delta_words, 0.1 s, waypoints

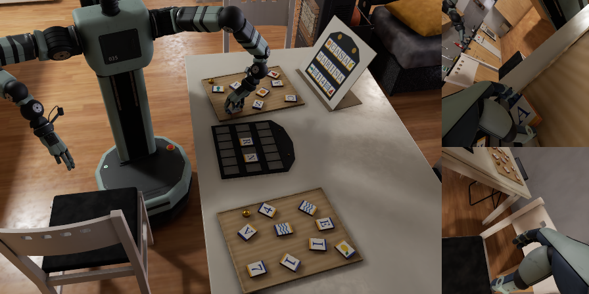R -537 1039 912, 0 100 0, 68 0 -73, 66, tips 13 0 105, 20 79 105, 5 79 105, -8 34 56. L 63 1121 1280, 0 100 1, 90 0 44, 51, tips 13 -8 105, 20 -71 106, 5 -71 106, -8 -34 51. Base. Camera 1170, 0 73 69, 100 0 0

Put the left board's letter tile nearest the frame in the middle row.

R right 0 tipaway 0 open 1t500500500i500501500m500500500r500500500 L right 6 up 4 near 27 ccw 15 close 14t501486499i499507500m499508498r500500498 B500500500
